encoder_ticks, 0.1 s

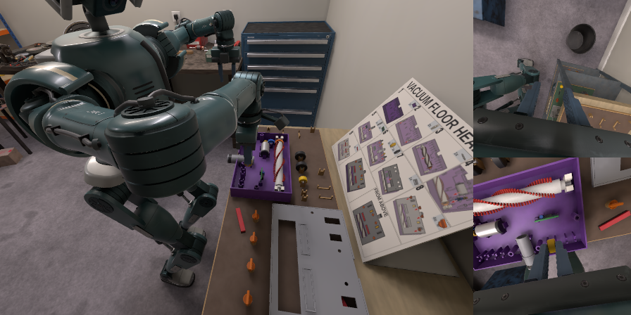R joints 103 30 -104 113 -82 79 -98, 387 -78 106, 1 0 -100, -1 -100 0, 13. L joints 118 96 -100 140 -79 103 -45, 260 346 165, 0 1 -100, 100 0 0, 40. Torso joints 354. Base. Camera 430 -528 507, -13 74 -66, 99 14 -4
3223,2389,865,3338,1110,2946,935,13,3386,3135,907,3636,1153,3224,1540,40,354,0,0,2048

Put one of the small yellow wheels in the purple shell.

3211,2385,860,3368,1091,2931,970,9,3386,3135,906,3636,1153,3224,1539,40,354,0,0,2048
